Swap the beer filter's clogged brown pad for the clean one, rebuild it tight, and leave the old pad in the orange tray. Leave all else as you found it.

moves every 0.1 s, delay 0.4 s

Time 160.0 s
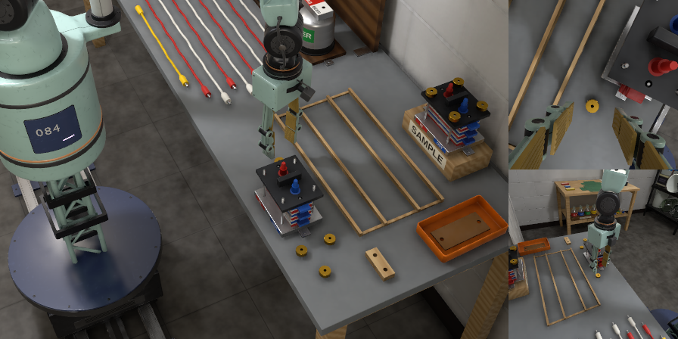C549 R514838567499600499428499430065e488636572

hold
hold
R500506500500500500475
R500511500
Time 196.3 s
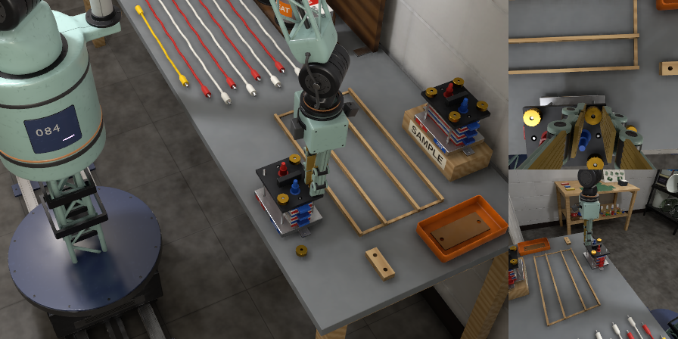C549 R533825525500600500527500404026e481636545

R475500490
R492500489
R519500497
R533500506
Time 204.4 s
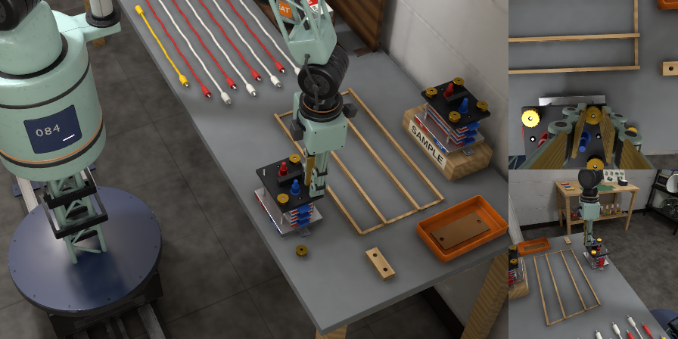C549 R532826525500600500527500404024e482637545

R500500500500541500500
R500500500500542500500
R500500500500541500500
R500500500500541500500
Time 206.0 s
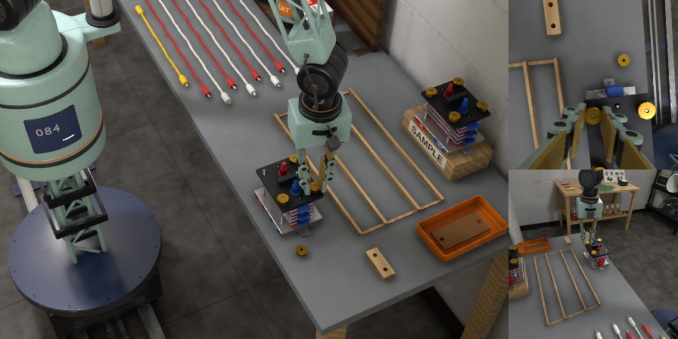C549 R532826526500600500402500479025e482637545

R500500500500522500500
R500500500500508500500
hold
R500500500500502500500
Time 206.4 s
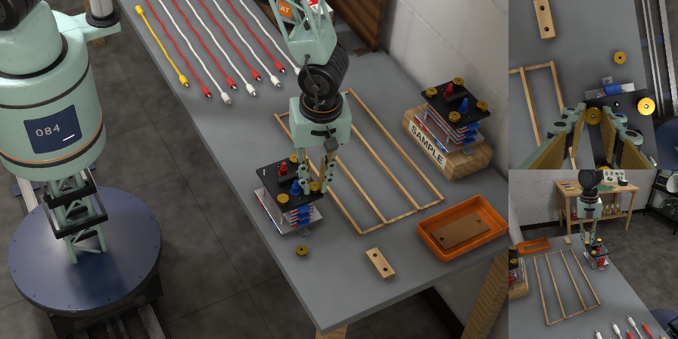C549 R533826526500600500400500494025e482637545

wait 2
R500500500500513500500
R500500500500523500500
R500500500500519500500
hold
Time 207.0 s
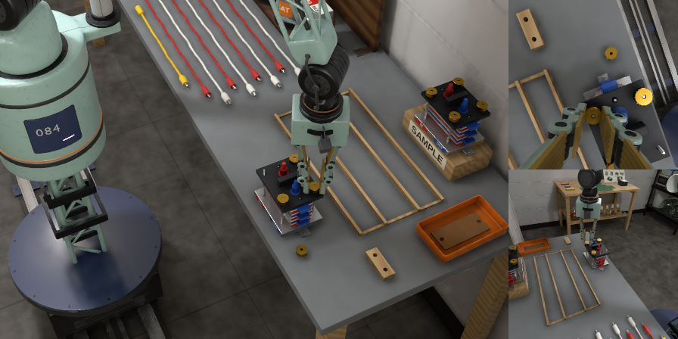C549 R533826526500600500400500506024e482637545

hold
hold
R500500499500501500510
R500500500500501500508
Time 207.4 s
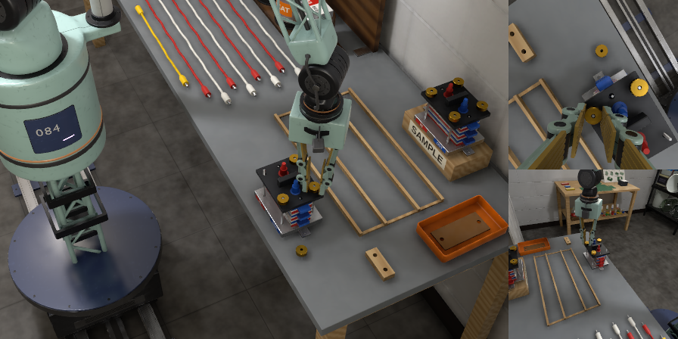C549 R533826526500600500403500526025e482637545

hold
hold
R500496500
R500488500
R499478497500495500500
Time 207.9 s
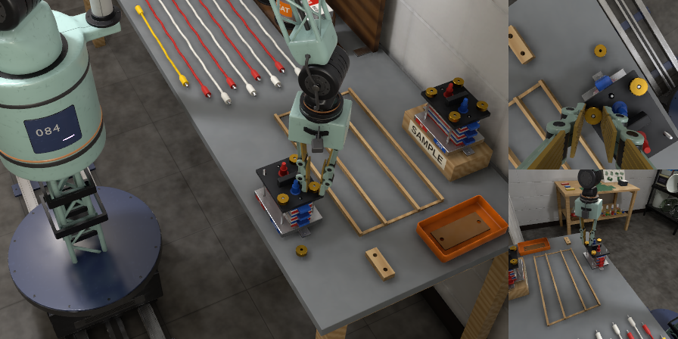C549 R533826526500600500404500527033e482637545

R498470493500486500500
R495473484500478500500
R492486473500475500500
R490503462500473501500
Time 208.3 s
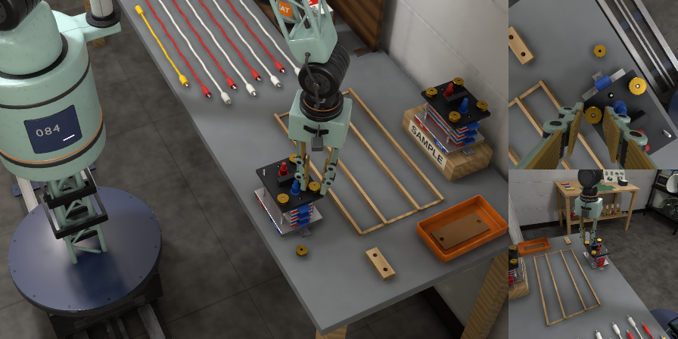C549 R533824526500600500404500527033e481635545

R489518456500472501500
R489530458500471500500
R491540464499470500500
R493547474499471500500
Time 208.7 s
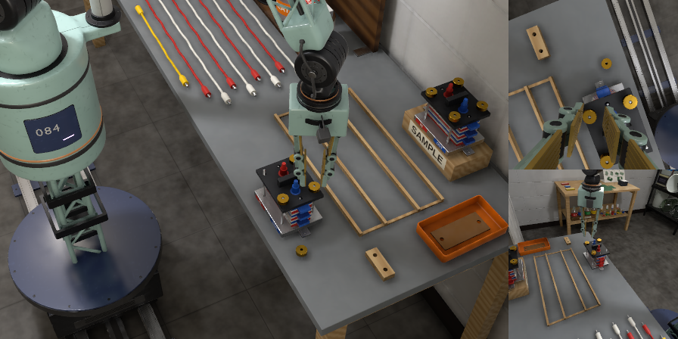C549 R531814519501600500400501500034e474629543

R496551485499473500500
R498544493498478499500
R499532498498485499500
R499518500498492499500
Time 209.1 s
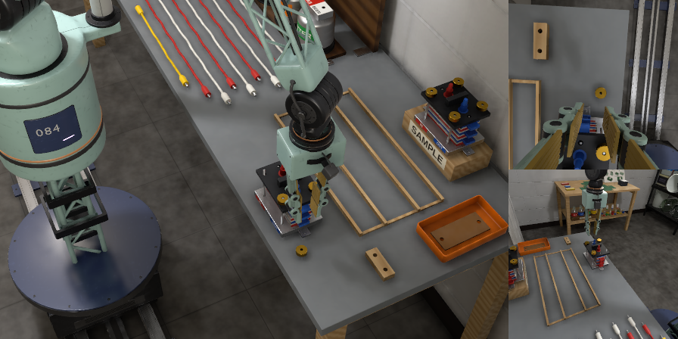C549 R526825502500600501409500458033e475638529

hold
R500501501499499500500
hold
hold
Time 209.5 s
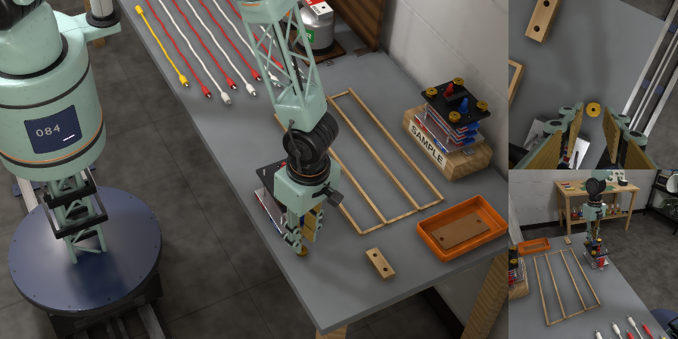C549 R525843498499600501427500431033e482652522

R500506500500500500506
R500512500
R501516500
R500514500
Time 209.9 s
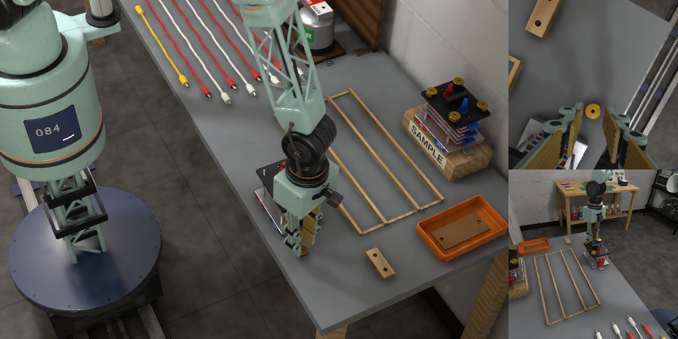C549 R525845498500600500429500429033e483653522

R500508500
hold
hold
R500500500500500499475
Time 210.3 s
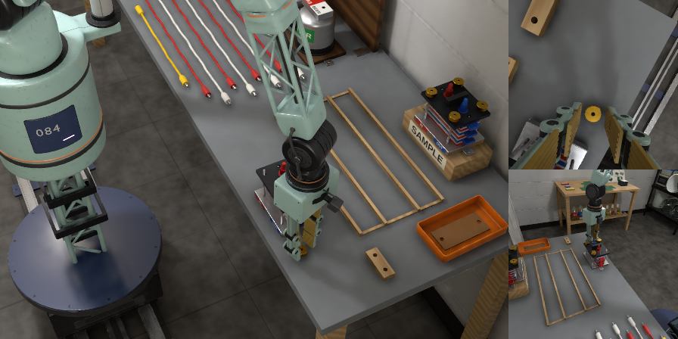C549 R525849498500600500429500429040e485656521

R500500500
hold
hold
hold
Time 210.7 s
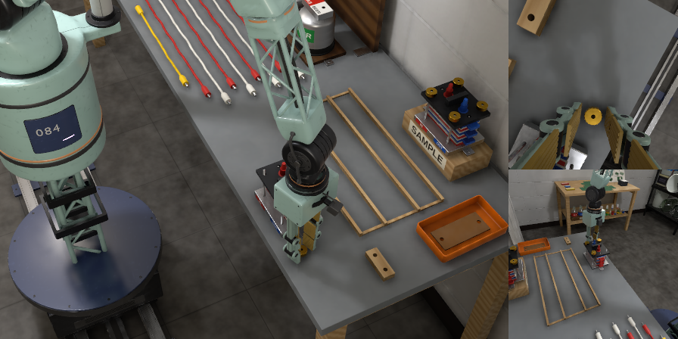C549 R525851498500600500429500429039e486658521

hold
R500499500
R500493500500499500500
R500484500500497500500
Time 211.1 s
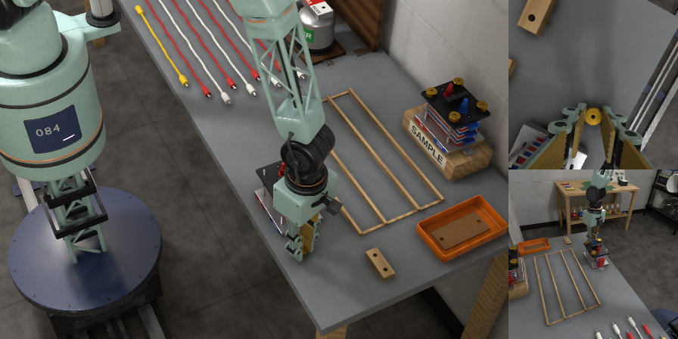C549 R525851498500600500429500429024e485657520

R500469500500492501500
R500458500500487501500
R498451503500483501500
R496450507501481501500
R491453516501479501500
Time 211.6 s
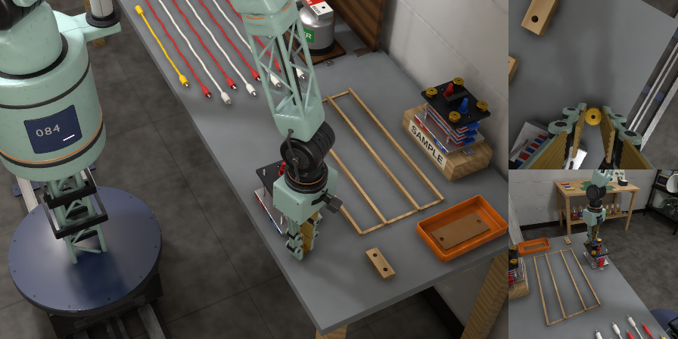C549 R525848498501600500431500428024e484655521

R487459525501478501500
R482469534500478501500
R479477540500479502500
R477486544501481502500
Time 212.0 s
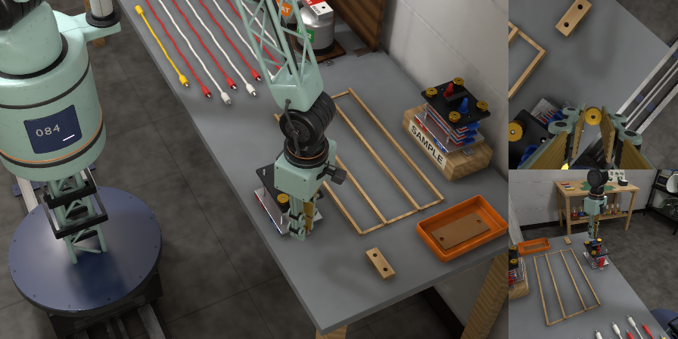C549 R524829499501600499449500414024e476640527

R476490546502482502500
R476495545502482501500
R477501543502482501500
R481511535501482501500
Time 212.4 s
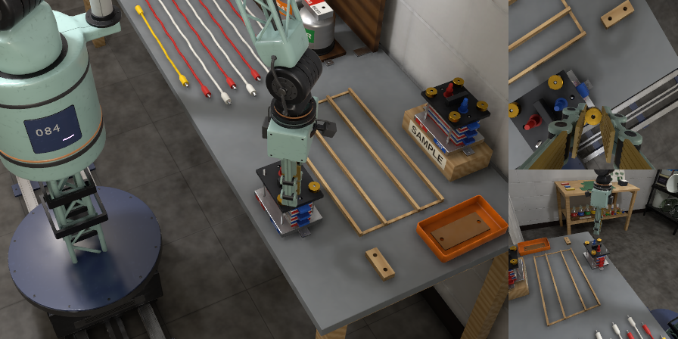C549 R517815512501600499479499402024e468625538

R486520525501482502500
R493522513502486502500
R497518505502491501500
R499510501501496500500
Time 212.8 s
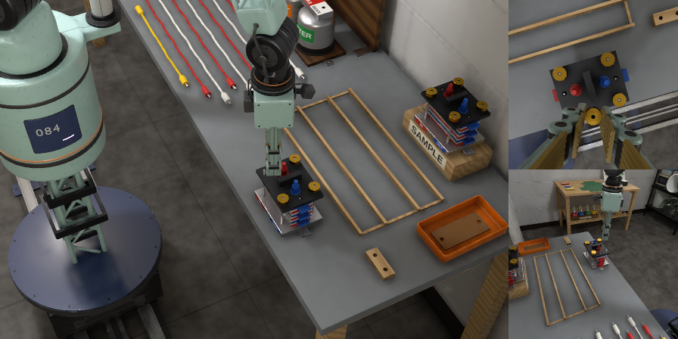C549 R507812531501600499506499400024e465618549

hold
hold
hold
R501504501
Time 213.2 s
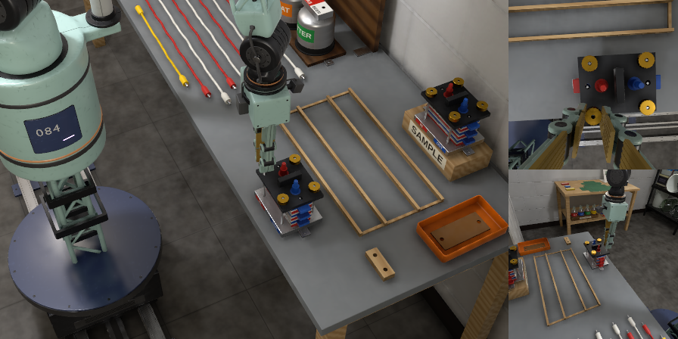C549 R504820538499600500526500404024e471623550

R501509501
R501511500
R500510500
R499507500
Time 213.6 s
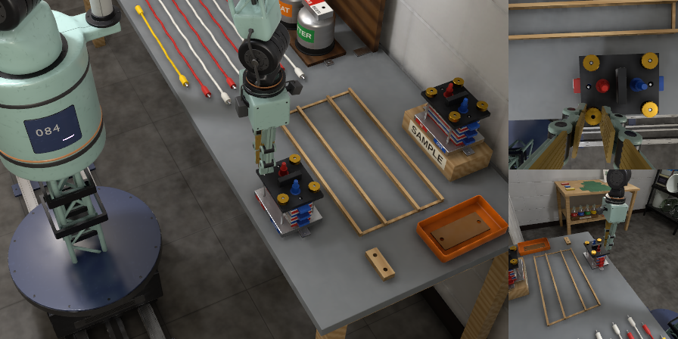C549 R503821538500600500527500404024e471623550

hold
R500500500
hold
R500500500500500500510
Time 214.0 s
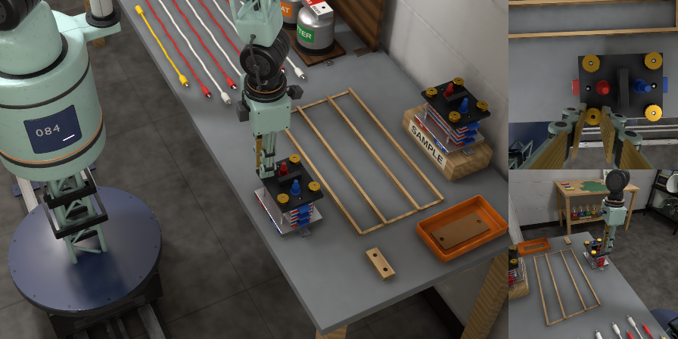C549 R504825538500600500527500404024e474627549

R500500501500500500505
hold
R500500500
R501500500
